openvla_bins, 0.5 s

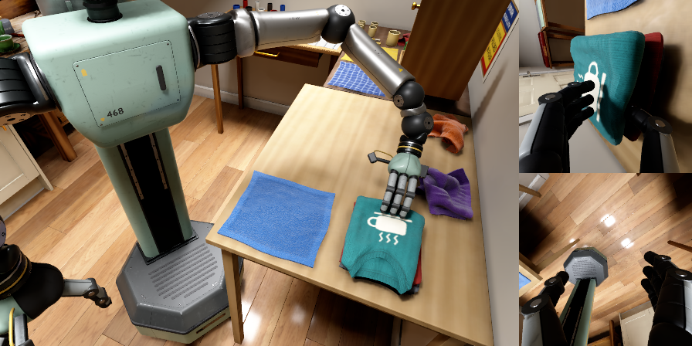R -304 230 481, -1 71 70, -82 40 -41, 112, tips 0 -66 145, 23 64 147, 0 64 147, -23 64 147. L 339 93 811, -32 94 -9, 24 18 95, 34, tips 0 27 145, 23 -25 147, 0 -25 147, -23 -25 147. Base. Camera 1508, 1 -72 -70

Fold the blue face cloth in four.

128 128 128 128 128 128 226 128 128 128 128 128 128 128 128 128 128 128 128 127 127 123 128 128 128 70 128 128 128 128 128 128 128 128 128 128 128 128 128 128 128
